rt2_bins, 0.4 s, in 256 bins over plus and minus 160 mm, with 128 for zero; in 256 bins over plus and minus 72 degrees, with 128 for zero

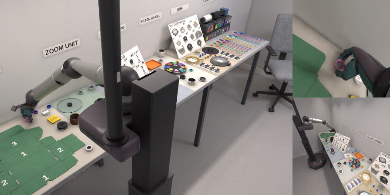R 759 132 16, 0 0 -100, 100 -1 0, 38, tips 15 21 124, 24 74 125, 6 74 125, -10 40 64, -21 39 58. Base. Camera -578 587 1056, 55 -61 -57, -73 -68 3

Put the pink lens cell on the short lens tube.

0 119 119 149 128 128 128 195 128 129 129 128 126 128 128 126 128 128 128 125 129 128 126 128 128 128
